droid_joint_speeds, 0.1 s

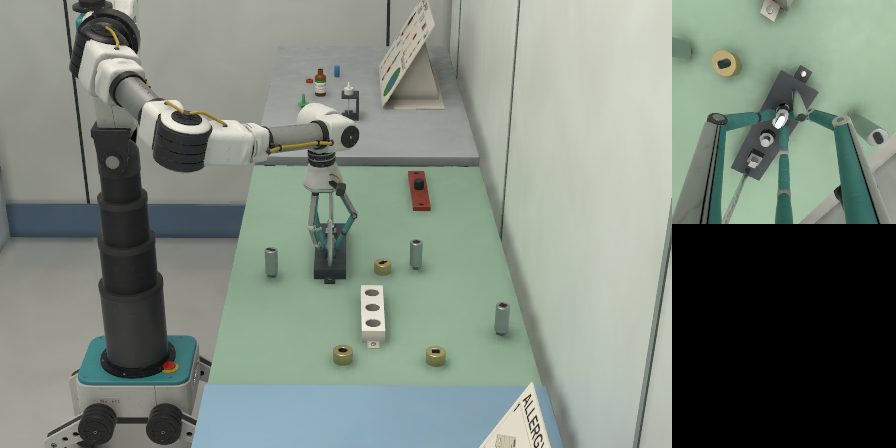R joints 73 59 -84 98 -102 79 41, 506 -270 51, 5 2 -100, -100 3 -5, 17, tips 0 -20 198, 12 6 198, -11 6 198. Torso joints 401. Base. Camera 522 -2314 1109, 0 90 -44, 100 0 0

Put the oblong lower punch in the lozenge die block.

[-0.02, -0.02, -0.01, 0.00, -0.04, -0.01, 0.05, 0.99, 0.000, 0.000, 0.000, 0.000, 0.000, 0.000, 0.000, 0.000, 0.000, 0.000, 0.000, 0.000, 0.00]
